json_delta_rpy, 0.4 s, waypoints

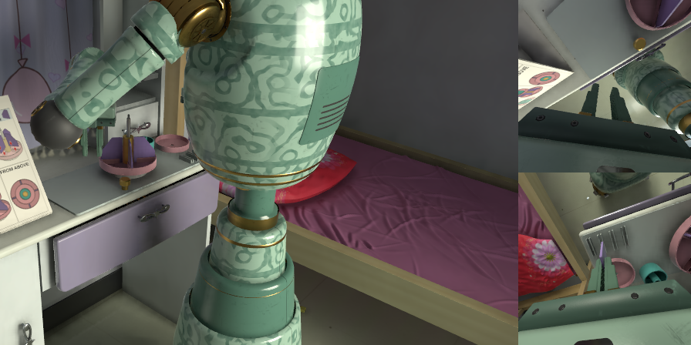R 387 -243 110, 0 -1 -100, 11 99 -1, 3. L 361 187 158, 0 0 -100, -72 -69 1, 22. Base. Camera -647 1036 752, 48 -77 -43, -82 -57 11

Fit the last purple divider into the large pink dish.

{"right": {"position": {"x": 73.1, "y": 147.2, "z": 22.9}, "rotation": {"roll": 0.2, "pitch": 0.0, "yaw": -22.1}, "grip": 0.00}, "left": {"position": {"x": 0.2, "y": 0.3, "z": -0.2}}, "base": {"forward": 0.0, "left": 0.1, "turn_left": 0.0}}
